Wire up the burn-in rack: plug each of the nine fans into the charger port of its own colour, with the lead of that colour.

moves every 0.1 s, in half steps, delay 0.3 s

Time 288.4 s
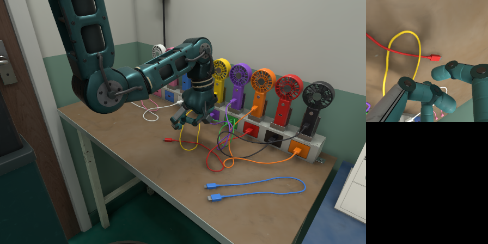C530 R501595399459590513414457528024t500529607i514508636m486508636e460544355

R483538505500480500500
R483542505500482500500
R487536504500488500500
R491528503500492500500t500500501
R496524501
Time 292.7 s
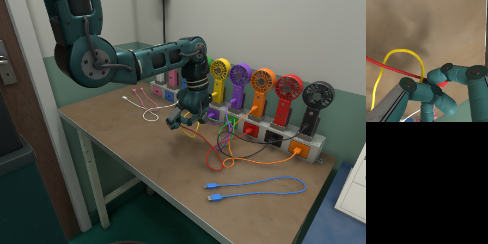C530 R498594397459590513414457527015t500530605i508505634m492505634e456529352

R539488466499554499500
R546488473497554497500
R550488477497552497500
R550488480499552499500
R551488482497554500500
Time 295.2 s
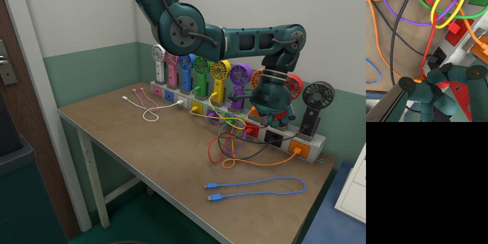C530 R564586386525594524564465569015t500530605i508505634m492505634e498517365

hold
R506498503496500498500
R511496506492498497500
R514496509490498498500
R513496507490498498500
R510498507
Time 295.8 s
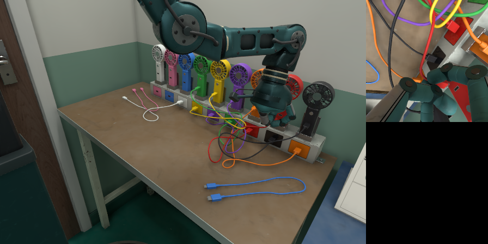C530 R565586387525594523564466569015t500530605i508505634m492505634e499516366

R510498507497500500500
R507498507
R504500504
R504500504
R504500504
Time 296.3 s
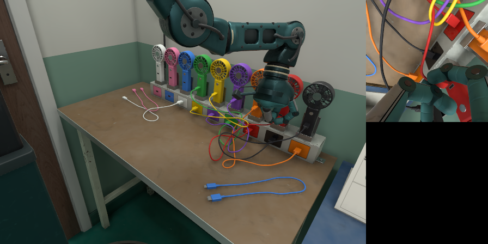C530 R568585389526595517563470572015t500530605i508505634m492505634e503513369

R506498506
R507498507
R511496512
R515496516
R519496517
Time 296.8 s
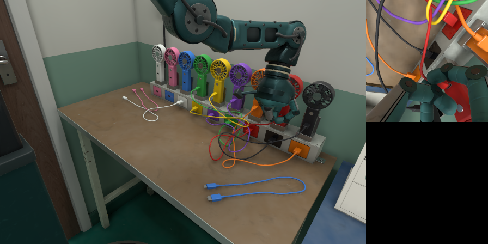C530 R569585390526595517563470572015t500530605i508505634m492505634e504512370

R522496520t500500502
hold
hold
R508498506
R503500500t500500499
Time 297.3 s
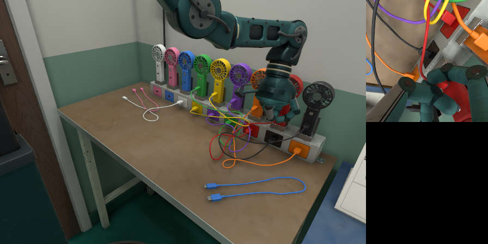C530 R570584391526595517563470572015t500530605i508505633m492505633e507510371

R500500500t500499498
R500500500
hold
hold
Rt500501501i511507504m489507504
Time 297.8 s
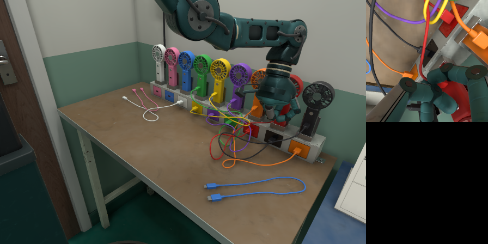C530 R570584391526595518562469572015t500529606i508505634m492505634e505511370

Ri515509509m485509509
Rt500501501i516509509m484509509
Rt500500501i513508507m487508507
Ri498499504m501499504
Rt500500499i492495503m508495503
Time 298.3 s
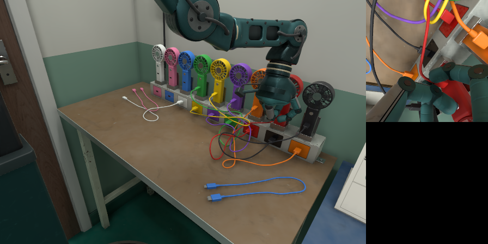C530 R570584391526595518562469572025t500529605i514508637m486508637e505511370

Rt500500498i492495503m508495503
Ri493496502m507496502
Ri497498503m503498503
Rt500500501i499500504m501500504
Ri502501504m498501504
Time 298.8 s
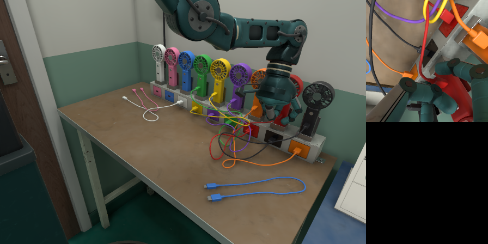C530 R570584391526595518562470572031t500530605i518510646m482510646e505511370

Rt500500502i503502504m497502504
R499498499t500489513i497498492m503498492
R497482497t500463528i497498485m503498485
R494468494501500499500t500459527m502499487
R489460483509500492500t500468518m500500493
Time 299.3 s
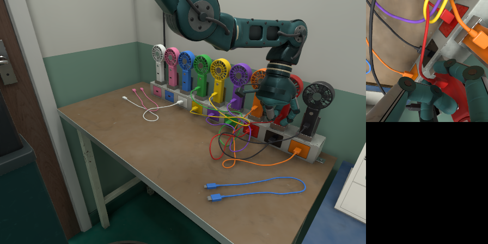C530 R570584391526595518562470572028t500528608i517510650m483510650e505511370

R478460468516502485500t500483507i500500497
R470458448523512475500m500500499
R472460436525522471500
R489474436519536474500t500499500i500500501
R509488445510548479500
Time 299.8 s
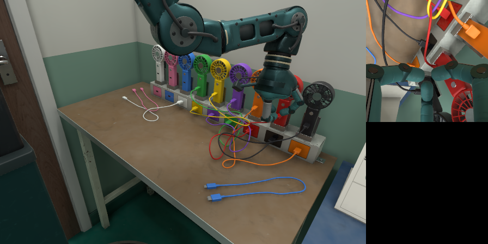C530 R567576386533591524561460568014t500486636i514508636m486508637e497517366

R521500452506556486500
R524504455503558489500
R520504454503556492500
R514502451503556492500
R507500449505558490500
